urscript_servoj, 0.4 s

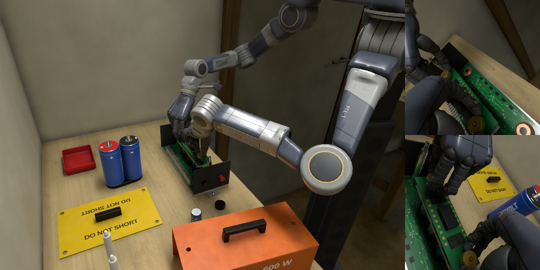R joints 57 50 -91 91 62 -56 -22, 481 -131 97, -1 -2 -100, 59 81 -2, 17, tips 15 31 124, 24 63 125, 6 63 125, -10 40 58, -21 40 53. L joints 34 45 -79 85 69 -67 -46, 438 9 98, 0 1 -100, -6 100 1, 17, tips 15 -31 124, 24 -63 125, 6 -63 125, -10 -40 58, -21 -41 53. Torso joints 688. Base. Camera 563 734 611, -15 -85 -51, -99 16 3
servoj([0.9888, 0.8680, -1.5950, 1.5958, 1.0863, -0.9746, -0.3914]) # right
rq_move(210) # right
set_thumb([0.015, 0.031, 0.124]) # right
set_index([0.024, 0.063, 0.125]) # right
set_middle([0.006, 0.063, 0.125]) # right
set_ring([-0.010, 0.040, 0.058]) # right
set_little([-0.021, 0.040, 0.053]) # right
servoj([0.5918, 0.7798, -1.3862, 1.4818, 1.2060, -1.1633, -0.8007]) # left
rq_move(210) # left
set_thumb([0.015, -0.031, 0.124]) # left
set_index([0.024, -0.063, 0.125]) # left
set_middle([0.006, -0.063, 0.125]) # left
set_ring([-0.010, -0.040, 0.058]) # left
set_little([-0.021, -0.041, 0.053]) # left
set_torso([0.688])
set_base([0.000, 0.000, 0.0000])

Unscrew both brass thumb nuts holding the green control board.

servoj([0.7061, 1.0191, -1.4666, 1.1914, 1.6460, -1.3090, -1.3892]) # right
rq_move(246) # right
set_thumb([0.015, 0.041, 0.121]) # right
set_index([0.023, 0.059, 0.124]) # right
set_middle([0.006, 0.061, 0.123]) # right
set_ring([-0.011, 0.043, 0.056]) # right
set_little([-0.021, 0.041, 0.052]) # right
servoj([0.6904, 0.4790, -1.4309, 1.7533, 0.3770, -1.1596, 0.1667]) # left
rq_move(248) # left
set_thumb([0.017, -0.047, 0.119]) # left
set_index([0.022, -0.057, 0.123]) # left
set_middle([0.006, -0.055, 0.122]) # left
set_ring([-0.010, -0.043, 0.056]) # left
set_little([-0.021, -0.041, 0.051]) # left
set_base([0.000, 0.000, 0.0001])
